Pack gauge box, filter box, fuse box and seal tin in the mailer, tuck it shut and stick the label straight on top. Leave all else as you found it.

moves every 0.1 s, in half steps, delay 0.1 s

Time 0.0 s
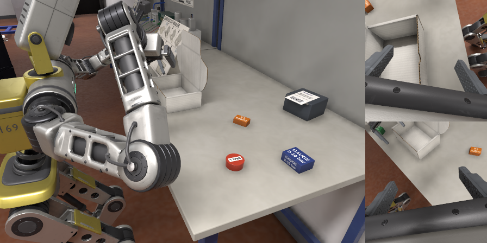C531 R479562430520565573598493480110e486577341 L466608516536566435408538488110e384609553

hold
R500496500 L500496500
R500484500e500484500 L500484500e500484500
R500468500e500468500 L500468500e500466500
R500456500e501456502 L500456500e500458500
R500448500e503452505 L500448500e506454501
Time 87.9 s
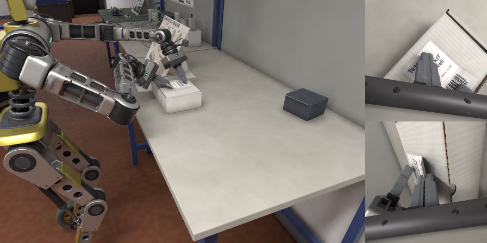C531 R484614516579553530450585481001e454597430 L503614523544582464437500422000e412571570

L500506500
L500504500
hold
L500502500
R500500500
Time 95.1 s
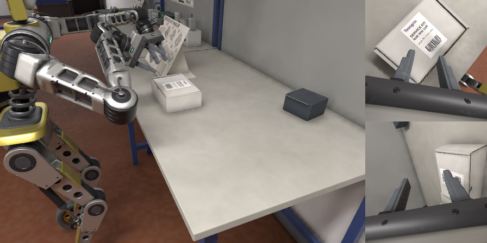C531 R479579485579553530450585481060e459583409 L476592533545582464437501422040e394563590

L473462556
L483476534
L492488516
L499496506
hold
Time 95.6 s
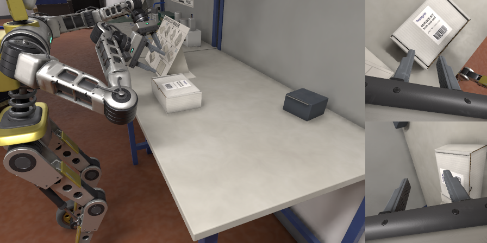C531 R479579485579553530450585481060e459583409 L471585544545582464437500422040e385560596

hold
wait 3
L500500497
hold
hold
hold
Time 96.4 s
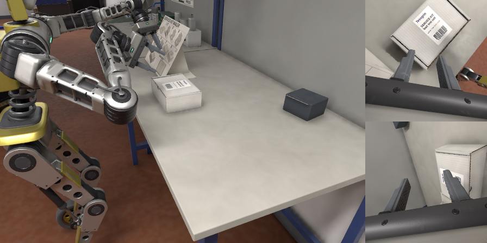C531 R479579485579553530450585481060e459583409 L471585544545582464437500422040e385560595

hold
hold
hold
hold
hold
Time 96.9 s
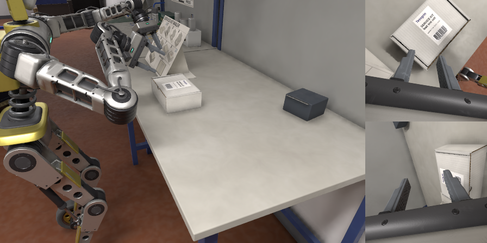C531 R479579485579553530450585481060e459583409 L471585544545582464437500422040e385560595

hold
hold
hold
hold
hold
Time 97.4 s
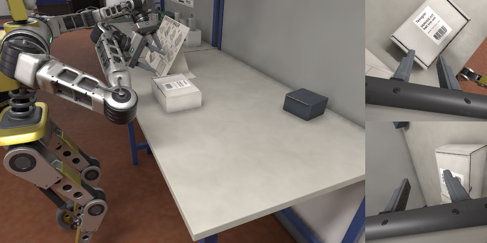C531 R479579485579553530450585481060e459583409 L471585544545582464437500422040e385560595

done
